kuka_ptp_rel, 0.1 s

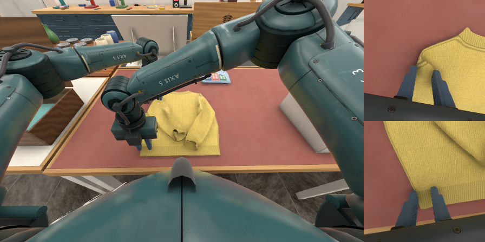R joints 111 -10 -108 94 -69 68 -86, 313 126 18, -1 0 -100, 6 -100 0, 23. L joints 95 20 -99 65 -83 84 -144, 576 119 21, 1 -1 -100, -15 -99 1, 26. Torso joints 256. Base. Head 0 49. Camera 107 0 381, 66 0 -75, 0 -100 0

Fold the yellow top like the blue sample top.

R: PTP_REL {A1 -0.11, A2 -0.04, A3 -0.11, A4 -0.01, A5 -0.11, A6 -0.10, A7 0.03}
